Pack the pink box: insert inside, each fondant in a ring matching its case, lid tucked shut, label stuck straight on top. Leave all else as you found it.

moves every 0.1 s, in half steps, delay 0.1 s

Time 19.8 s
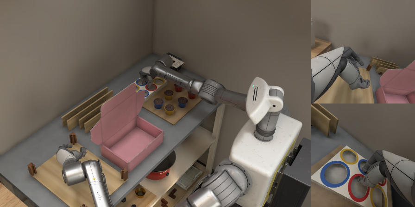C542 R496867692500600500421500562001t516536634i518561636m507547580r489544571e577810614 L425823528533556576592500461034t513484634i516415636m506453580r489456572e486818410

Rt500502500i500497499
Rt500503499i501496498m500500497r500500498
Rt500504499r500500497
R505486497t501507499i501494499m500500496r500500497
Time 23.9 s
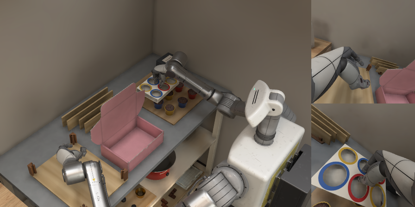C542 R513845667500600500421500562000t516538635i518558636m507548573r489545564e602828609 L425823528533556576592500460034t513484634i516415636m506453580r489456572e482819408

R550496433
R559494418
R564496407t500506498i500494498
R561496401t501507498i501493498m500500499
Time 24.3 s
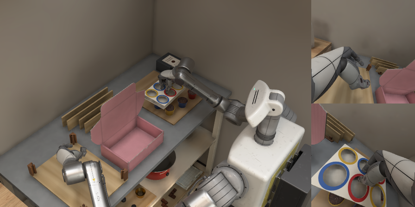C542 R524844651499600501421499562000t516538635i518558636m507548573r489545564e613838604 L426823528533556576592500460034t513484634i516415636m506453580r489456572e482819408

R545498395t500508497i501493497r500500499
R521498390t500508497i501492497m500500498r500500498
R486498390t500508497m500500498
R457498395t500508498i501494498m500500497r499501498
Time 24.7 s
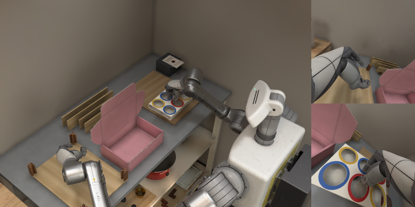C542 R529844630499600501421499562000t517539634i518557635m507548571r489545563e616847596 L426823528533556576592500460034t513484634i516415636m506453580r489456572e482819408

R436496402t500508498
R430498405
R429498408
R429498410t500508498
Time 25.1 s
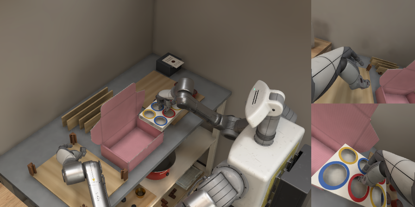C542 R515844610500600500421500562000t517539634i518557635m507548569r488546562e603848589 L425823528533556576592500460034t513484634i516415636m506453580r489456572e482819408

R427496410t500508498
R427498410t500508498e439484477
R425502411t500508498e445472494
R427504417t500508498e449462510
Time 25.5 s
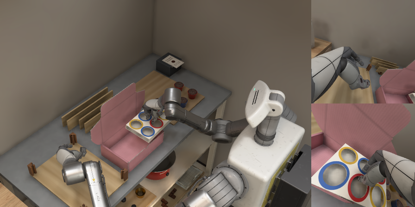C542 R499844592501600500421500562000t517539634i518557635m507548569r488546562e590845583 L425823528533556576592500460034t513484634i516415636m506453580r489456572e482819408

R431508424t500508497e451456518
R437510435t500508497e455454517
R451510450t500508497e464462513
R467506467t500507498e474476502
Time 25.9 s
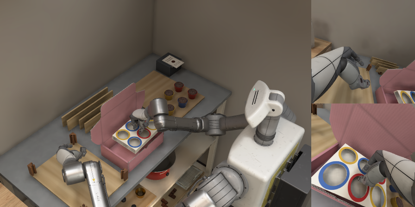C542 R486846578501600501421500562000t517539634i518557635m507548569r488546562e581836586 L425823528533556576592500460034t513484634i516415636m506453580r489456572e482819408

R486502485t500507498
Rt500506498i501495498
R502498501t499504499i500497499m500500501r501499501
Rt499504499m500500503r501499502
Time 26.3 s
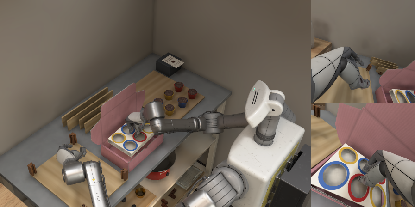C542 R483846576500600500421500562000t517539634i518557635m507548569r489546562e579835586 L425823528533556576592500460034t513484634i516415636m506453580r489456572e482819408

R502502501t499505499
R498514509500504500500t500505499m500500503r500499502
R493532516500506500500
R495550514
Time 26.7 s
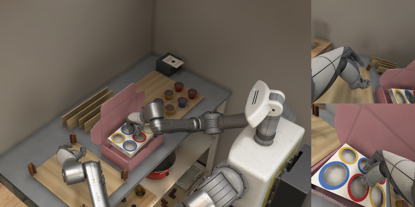C542 R482851578501600500423501564000t517538634i518558635m507548573r489545564e579836585 L425823528533556576592500460034t513484634i516415636m506453580r489456572e482819408

R499564506500502502500
R504570501
R504568501
R504556501e514514497
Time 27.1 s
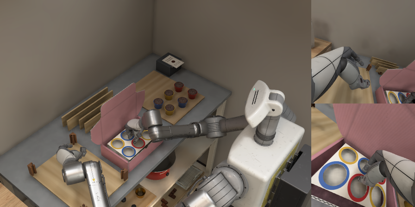C542 R482864578500600500423500564000t517538634i518558635m507548573r489544564e584841583 L425823528533556576592500460034t513484634i516415636m506453580r489456572e482819408

R502540500
R502520500
Rt500505499m500499501r500500501
Rt500504499
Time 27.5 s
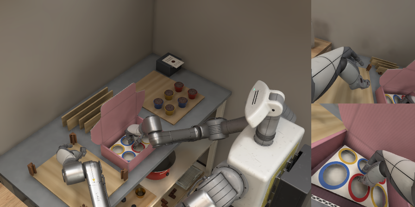C542 R482869578500600500423500564000t517539634i518558636m507547573r489544565e585842583 L425823528533556576592500460034t513484634i516415636m506453580r489456572e482819408

Rt500504499
Rt500504499
Rt500504499
R503498503t500504499
R503498505t500504499
Rt500504499
Rt500504499
